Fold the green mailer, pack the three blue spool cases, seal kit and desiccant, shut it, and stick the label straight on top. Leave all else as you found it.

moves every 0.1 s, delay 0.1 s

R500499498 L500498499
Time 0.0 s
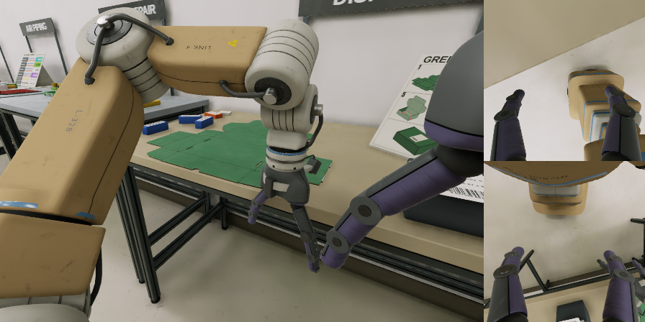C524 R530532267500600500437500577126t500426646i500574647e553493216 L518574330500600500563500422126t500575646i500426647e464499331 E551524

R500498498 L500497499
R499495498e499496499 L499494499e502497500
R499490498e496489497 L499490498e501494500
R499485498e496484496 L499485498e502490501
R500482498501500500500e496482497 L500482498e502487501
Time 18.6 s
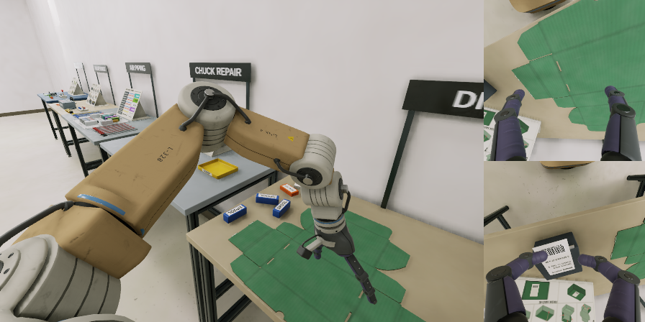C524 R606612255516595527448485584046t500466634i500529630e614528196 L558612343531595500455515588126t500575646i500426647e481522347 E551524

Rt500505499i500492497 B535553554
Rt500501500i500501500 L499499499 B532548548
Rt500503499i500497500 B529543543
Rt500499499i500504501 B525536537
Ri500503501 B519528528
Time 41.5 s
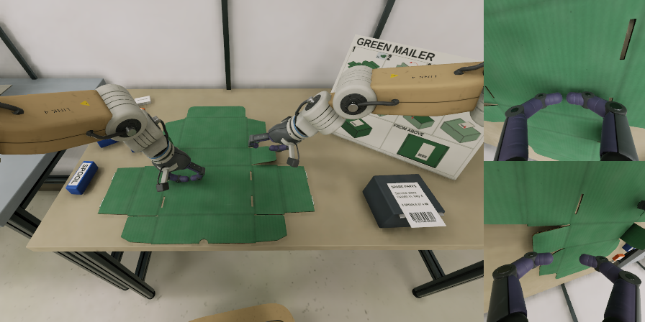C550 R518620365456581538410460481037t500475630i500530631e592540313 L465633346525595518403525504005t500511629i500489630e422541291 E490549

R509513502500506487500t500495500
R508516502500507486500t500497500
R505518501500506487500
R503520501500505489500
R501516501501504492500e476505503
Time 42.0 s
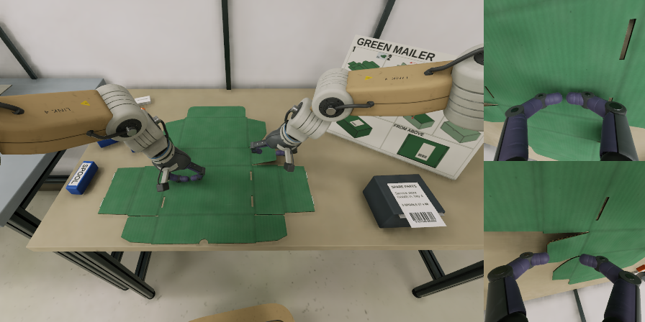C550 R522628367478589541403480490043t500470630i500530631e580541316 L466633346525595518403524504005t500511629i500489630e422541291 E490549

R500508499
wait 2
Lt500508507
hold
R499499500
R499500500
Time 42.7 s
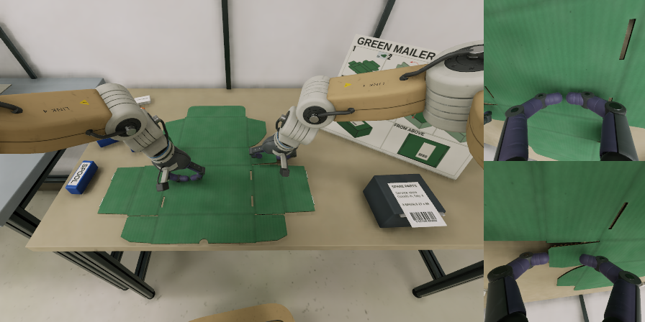C550 R523631367483589542401485493043t500470630i500530631e577541316 L465632346525595518403524504004t500510629i500489630e422541291 E490549

R499500500
Lt500509507
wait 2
R503499499500500499500
R507499499
hold
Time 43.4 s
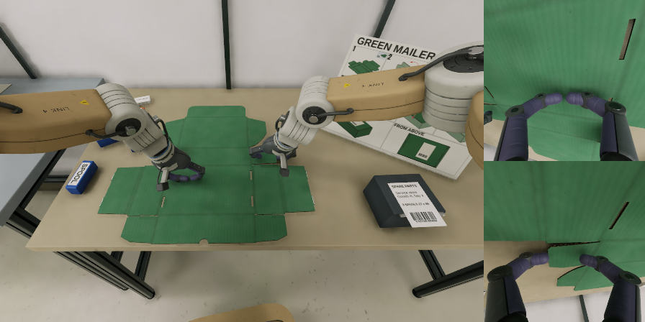C550 R523632367484589542401486492043t500470630i500530631e577541316 L465632346525595518403524504004t500510629i500489630e422541291 E490549

R502499500
hold
hold
hold
R500500499
R500501500
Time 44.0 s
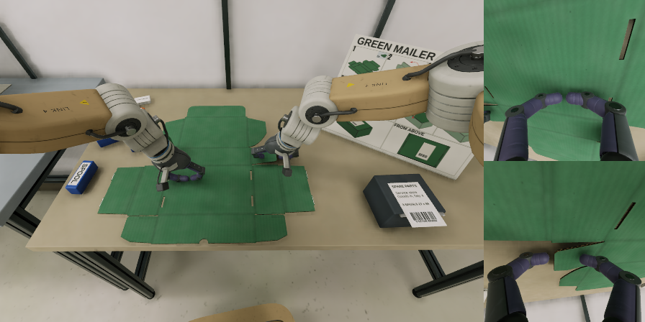C550 R524632367484589542401486493043t500470630i500530631e578541316 L465632346525595518403524504004t500510629i500489630e422541291 E490549

R500502500
R499501500
R497501500
R495501499
R494500499
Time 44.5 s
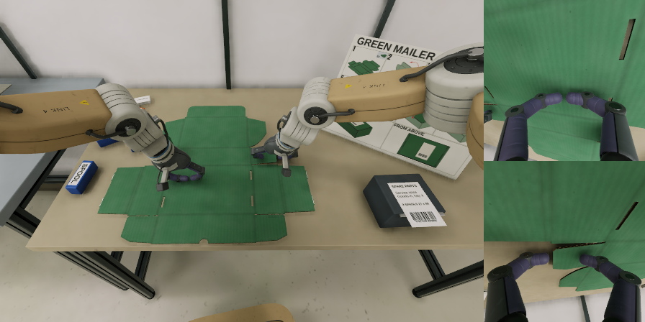C550 R524632367484589542401486493043t500470629i500530631e576542316 L465632346525595518403524504004t500510629i500489630e422541291 E490549

R494500499
R494500499
R494500498t500500501
Lt500509506
R497500499
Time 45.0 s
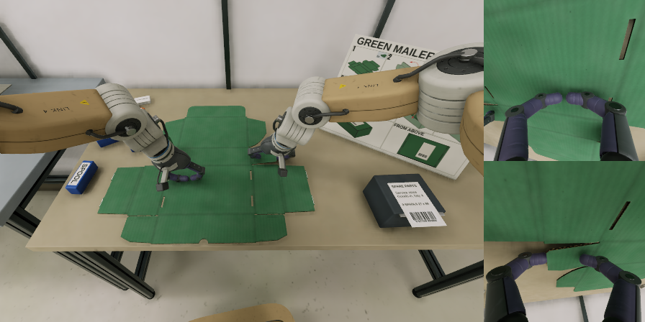C550 R522632367484590542401486493045t500468630i500530631e575542316 L465632346525595518403524504005t500511629i500489630e422541291 E490549

hold
Rt500503501
hold
R497500499t500504501
R496501499t500504500
hold
Rt500504500
Lt500508506
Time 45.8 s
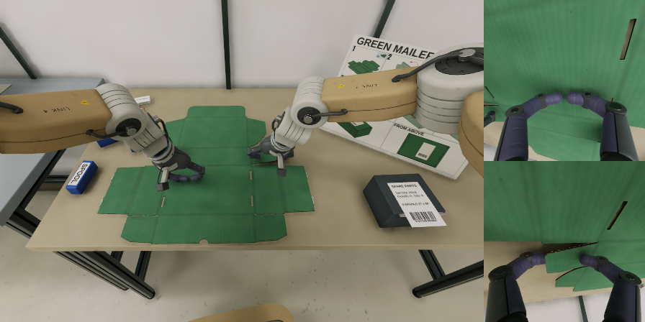C550 R521632367484589542401486493041t500471630i500529630e574542316 L466632346525595518403524504005t500511629i500489630e422541292 E490549

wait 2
Ri500502501
R498500499t500500499
R497500499t500499500i500502502 Lt500507506
R497500499
hold
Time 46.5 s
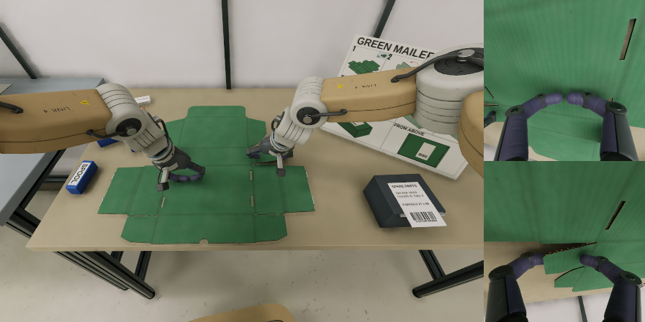C550 R520632367484589542401486493043t500470630i500530631e574542316 L466632346525595518403524504005t500511629i500489630e422541291 E490549

hold
hold
R498497498499498502500
R497493497499497504500
R498488498500497506500t500499500
R498486498500497508500i500499499
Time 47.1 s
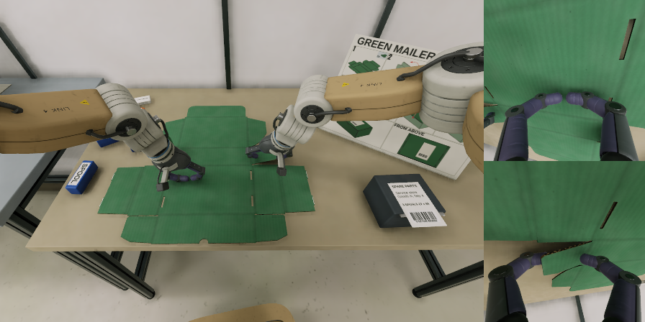C550 R519630366478589540402481490044t500470630i500531632e578541316 L466632346525595518403524504004t500510629i500489630e422541291 E490549

R497484499500496509500
R497483499500495510500
R495482498500494512500
R494482498500494512500t500501500
R496488499500496508500
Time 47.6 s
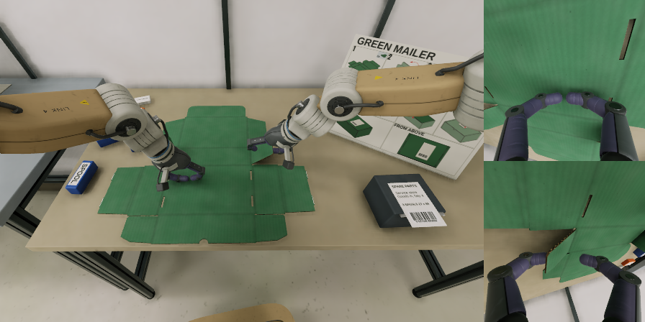C550 R517621366458583538409463481044t500469630i500530631e589540314 L465632346525595518403524504004t500510629i500489630e422541291 E490549

Rt500501499
hold
Rt500501499
R500500500500501499500
R506503501500503494500
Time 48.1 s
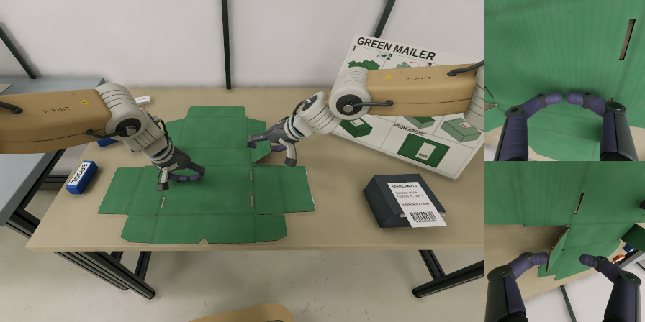C550 R516621366456582537410460480044t500470630i500530631e591540314 L465632346525595518403524504004t500510629i500489630e422541291 E490549

R511508501500505488500
R511512502500506486500 Lt500507506
R509515502500506486500
R506518501500506488500e473501504
R503519500501505490500
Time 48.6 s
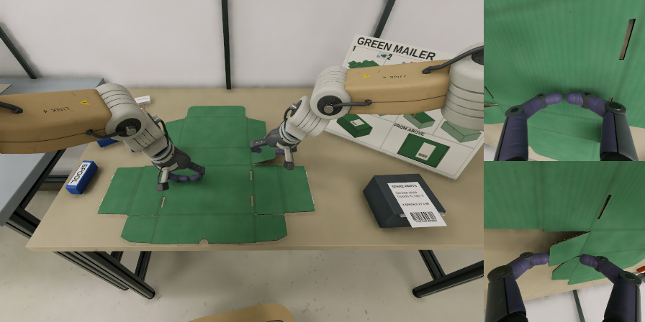C550 R522629367478589540402481490043t500470630i500530631e580540316 L465633346525595518403524504004t500510629i500489630e422541291 E490549

R501512500501503494500t500500501
hold
R500500499
hold
R498499499
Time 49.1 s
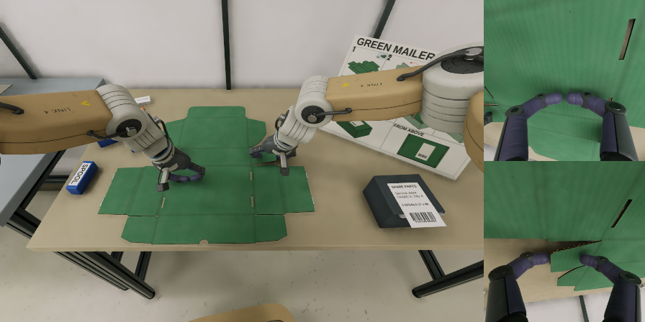C550 R523632367484590541401486492043t500470630i500530631e576542316 L465633346525595518403524504004t500510629i500489630e422541291 E490549

R491498499500499501500
R484495499501498503500
R483490499501497506500
R484486498502496508500t500506500i500495500
R483481498502496508500
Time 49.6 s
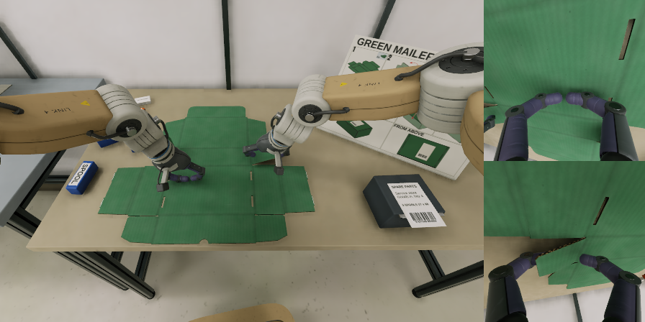C550 R516629367475587542403479488041t500471631i500529631e577541316 L465633346525595518403524504004t500510629i500489630e422541291 E490549

R481479498501497506500t500500499i500495500
R476480499501498504500t500500499i500498499
R471484499t500504497i500494497 Lt500508505
R468491499t500509496i500489494
R467499499i500491496e467500499
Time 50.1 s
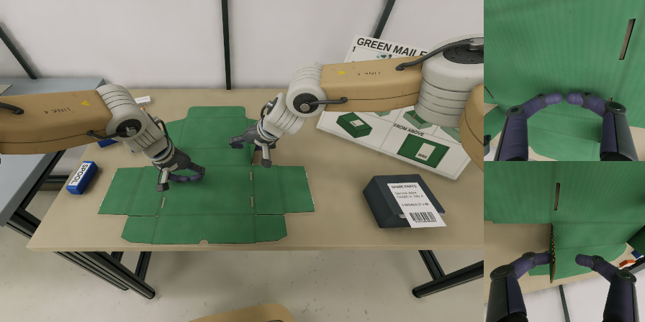C550 R502621367469585542405473484027t500476628i500520628e570539317 L465633346525595518403524504004t500511629i500489630e422541291 E490549

R470508499t500500502i500504503
R473514499t500496503
R478521498t500495504
R484521499
R490514499
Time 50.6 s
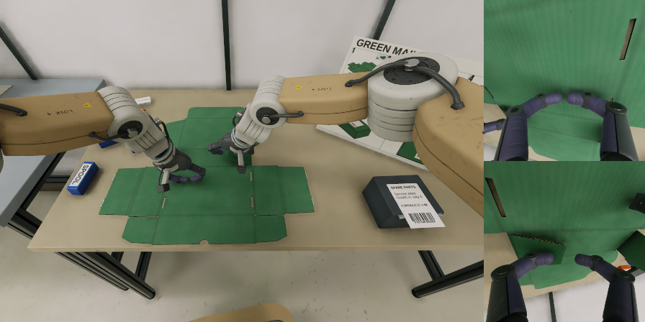C550 R489630367469585542405473485032t500475631i500523630e555546315 L466634346525595518403524504005t500511629i500489630e423542291 E490549

R498503499 Lt500507505
R506492499
R514482499 Lt500506505
R520477500 L500511497
R522480499
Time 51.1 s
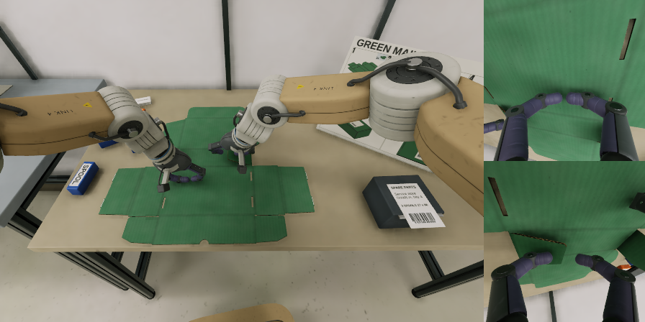C550 R494625367469585543405473484033t500474631i500524631e561543316 L466634346524595518403524504004t500510629i500489630e423542291 E490549

R522486500t500501499 L501510497
R521491501499501499500t500508499i500495500
R518497500499501497500t500507499
R515501499499502496500i500495500e503493500
R514503499499503495500t500502500i500495500e498494500
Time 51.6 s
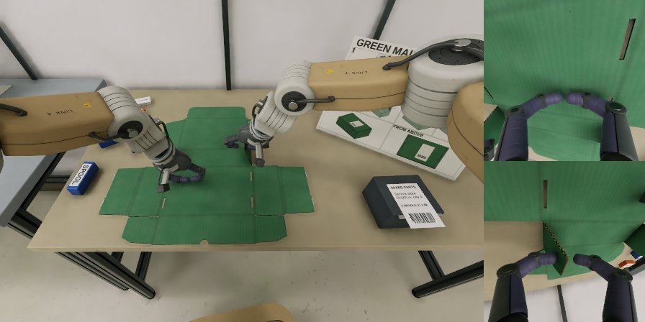C550 R504621367472586542404476486022t500481630i500519631e569538316 L465634346524595518403524504004t500510629i500489630e422542291 E490549

R512504499498503494500i500495500e493499500 Lt500506505
R512505499498503494500t500502500i500495500
R511504500498502495500t500503500i500495500
R507502500499501496500t500504500i500495500
R502501499500501498500t500504500i500495500
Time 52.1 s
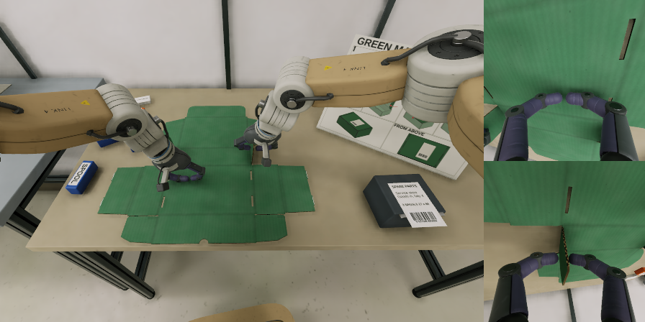C550 R510623367482590541402484491011t500484630i500512631e567537316 L465633346524595518403524504004t500510629i500489630e422541291 E490549

Rt500504500i500495500
Rt500504500i500495500
Rt500504500i500495500
Rt500504500 Lt500505505
Rt500501498i500497498
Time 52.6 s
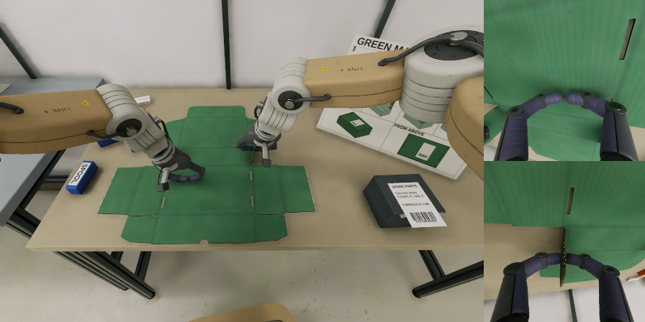C550 R510623367483589541402485492000t500490631i500506631e567537316 L465633346524595518403524504004t500510629i500489630e422541291 E490549

Rt500504496i500492494
Rt500507494i500487491
Rt500509494i500487491 L501510497
Ri500486491
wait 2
Rt500509494 Lt500506505
hold
R501498499
hold
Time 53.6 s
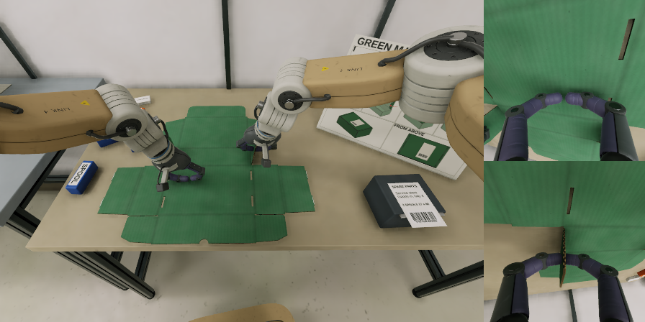C550 R510623367482589541402485492000t500490630i500505630e567537316 L465633346524595518403524504004t500510629i500489630e422541291 E490549

hold
hold
L502494491502508498500t500519505i500488500
L504479484504515499500t500528502i500481500
L503470481506517501500t500529500
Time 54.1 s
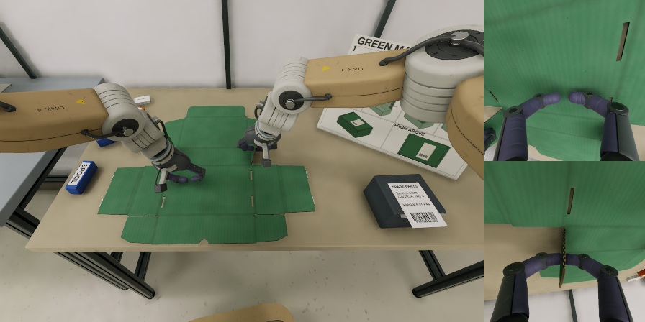C550 R510623366482589541402485492000t500490630i500505630e567537315 L466629343526595518404523515029t500526633i500480631e418537290 E490549

L503470480506517502500t500508498
L503477480506517504500t500496499
L503487481506517505500t500492499
L502493482506517506500t500495499e500487498
L502496482506516506500e501487498
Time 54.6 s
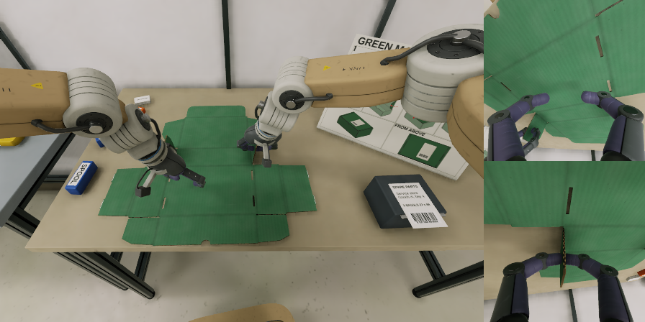C550 R510623366483589541402485492000t500490630i500505630e567537316 L468619333524595521412512546044t500531630i500471631e413526287 E490549

L503497481506515506500t500499500
L503497481506515507500
L502498481506516507500
L502498481506516507500
L502497481506515507500
